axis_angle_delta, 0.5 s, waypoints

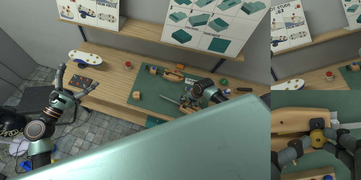R 299 -443 79, 0 -1 -100, 76 65 0, 16, tips 0 -15 144, 12 18 146, -12 18 146. L 466 100 428, 71 -70 11, -65 -70 -31, 126, tips 0 75 145, 12 -74 147, -12 -74 147. Base. Camera 111 -20 863, 44 -15 -88, -33 -95 0

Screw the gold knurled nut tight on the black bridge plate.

right position: 0.0 -0.1 -0.1; rotation: 0.11 0.12 0.99 0.2; gripper: 0.0; thumb: 0.0 1.9 -0.9; index: 0.0 -1.6 -0.6; middle: 0.0 -1.6 -0.5
left position: 0.1 -0.2 0.0; rotation: 0.58 0.81 -0.01 0.1
base: 0.0 0.0 0.0
